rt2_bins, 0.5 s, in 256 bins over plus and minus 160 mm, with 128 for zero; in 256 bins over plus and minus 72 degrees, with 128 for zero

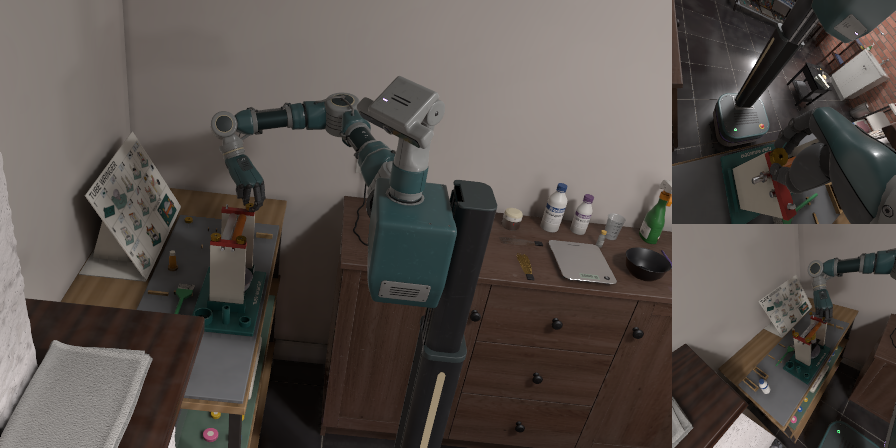R 423 -342 262, 0 0 -100, -73 68 0, 19, tips 15 31 124, 24 64 125, 6 64 125, -10 42 56, -22 42 51. Base. Camera 209 1233 1194, -1 -85 -52, -99 -5 10

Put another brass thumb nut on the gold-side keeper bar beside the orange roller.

0 128 128 128 126 129 112 245 128 128 128 128 128 128 128 128 128 128 128 128 128 128 128 128 128 128
